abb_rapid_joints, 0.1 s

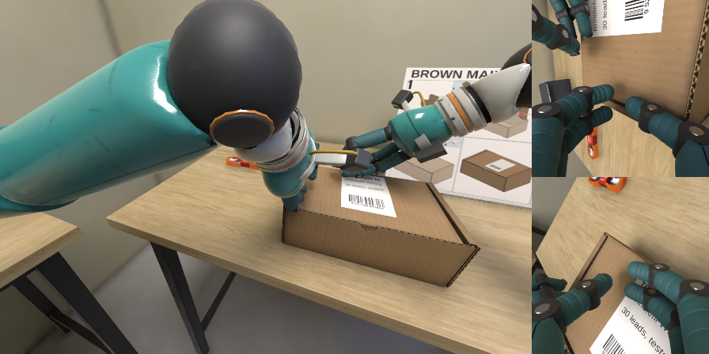R joints 52 24 -24 83 72 -73 93, 549 2 109, 16 73 -66, 59 -60 -53, 12, tips 0 -16 145, 12 15 146, -12 11 147. L joints 46 33 -51 125 7 -93 68, 473 67 103, 73 -9 -68, -68 1 -73, 10, tips 0 13 145, 12 -14 146, -12 -14 146. Torso joints 473. Base. Head 20 30. Camera 191 31 270, 82 29 -50, 34 -94 0
T_ROB_R: MoveAbsJ [52.1,24.4,-23.6,82.7,71.9,-72.7,92.6], vmax, fine, tool0;
T_ROB_R: g_MoveTo 11.9;
T_ROB_R: Set_thumb [0.0,-16.2,145.5];
T_ROB_R: Set_index [11.5,14.8,146.3];
T_ROB_R: Set_middle [-11.5,10.9,147.0];
T_ROB_L: MoveAbsJ [46.0,32.9,-50.8,124.8,7.2,-92.6,67.6], vmax, fine, tool0;
T_ROB_L: g_MoveTo 10.5;
T_ROB_L: Set_thumb [0.0,13.4,144.7];
T_ROB_L: Set_index [11.5,-13.9,146.4];
T_ROB_L: Set_middle [-11.5,-14.5,146.4];
Set_torso [473.2];
Set_base [0.0,0.0,0.0];
Set_head [19.9,29.9];

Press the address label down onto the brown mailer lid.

T_ROB_R: MoveAbsJ [51.9,26.0,-22.1,80.2,73.6,-73.2,89.0], vmax, fine, tool0;
T_ROB_R: g_MoveTo 26.3;
T_ROB_R: Set_thumb [0.0,-15.5,145.3];
T_ROB_R: Set_index [11.5,15.1,146.4];
T_ROB_R: Set_middle [-11.5,38.6,151.2];
T_ROB_L: MoveAbsJ [45.9,32.7,-51.2,124.4,7.2,-92.5,67.6], vmax, fine, tool0;
T_ROB_L: g_MoveTo 26.9;
T_ROB_L: Set_thumb [0.0,30.9,148.7];
T_ROB_L: Set_index [11.5,-14.0,146.3];
T_ROB_L: Set_middle [-11.5,-14.6,146.4];
Set_torso [472.1];
Set_base [-0.1,0.0,0.0];
